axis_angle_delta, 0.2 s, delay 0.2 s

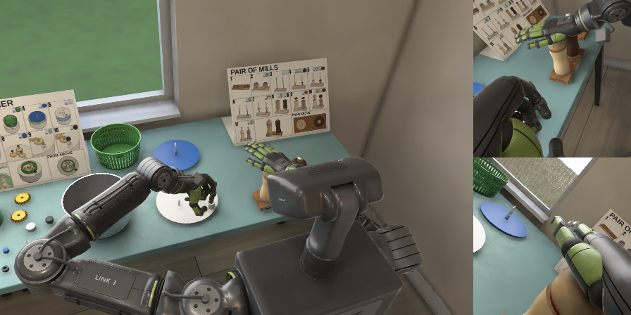R 541 -136 108, 45 15 -88, 83 30 48, 30, tips 55 104 74, 27 143 97, 5 153 102, -18 145 97, -39 121 88. L 367 105 219, -27 -28 -92, -71 70 0, 14, tips 18 -26 107, 17 -68 108, 6 -44 74, -10 -40 66, -22 -39 59. Base. Camera -336 341 1079, 68 -29 -67, -34 -94 6

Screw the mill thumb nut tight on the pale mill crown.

right position: 0.3 -0.5 -2.6; rotation: 0.06 0.01 -1.00 12.3; thumb: 0.0 0.0 0.0; index: 0.0 0.0 0.0; middle: 0.0 0.0 0.0; ring: 0.0 0.0 0.0; little: -0.1 0.2 -0.3
left position: 0.1 0.0 0.0; rotation: 0.18 0.98 -0.02 0.1; thumb: 0.0 0.0 0.0; index: 0.0 0.0 0.0; middle: 0.0 0.0 0.0; ring: 0.0 0.0 0.0; little: 0.0 0.0 0.0
base: 0.0 0.0 0.0
